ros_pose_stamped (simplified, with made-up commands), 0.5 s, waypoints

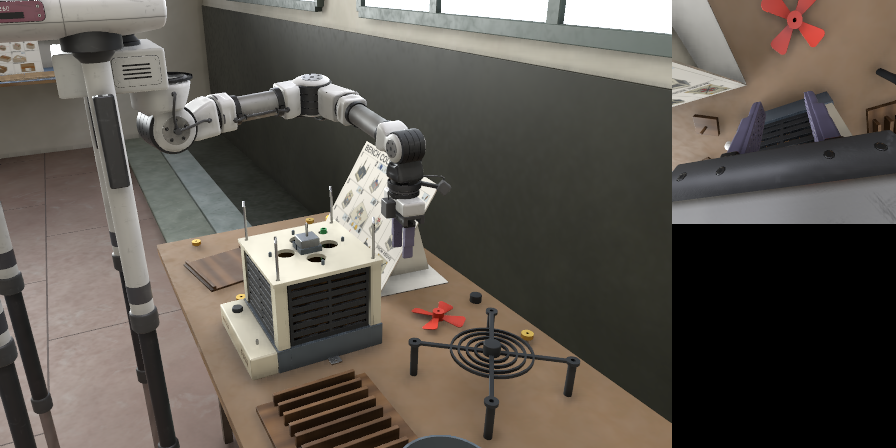R 651 -319 175, -1 0 -100, -13 -99 0, 46. Base. Camera 53 -1306 725, 38 84 -40, 91 -42 -2
pose: {position: {x: 0.6506, y: -0.3187, z: 0.1745}, orientation: {x: -0.998, y: 0.065, z: 0.003, w: 0.001}}
gripper: {position: 0.0464}
base: {forward: 0.0000, left: 0.0000, turn_left: 0.000}

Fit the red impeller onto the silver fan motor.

pose: {position: {x: 0.7217, y: -0.3641, z: 0.0658}, orientation: {x: -0.997, y: 0.082, z: 0.001, w: 0.002}}
gripper: {position: 0.0434}
base: {forward: -0.0001, left: 0.0000, turn_left: 0.000}
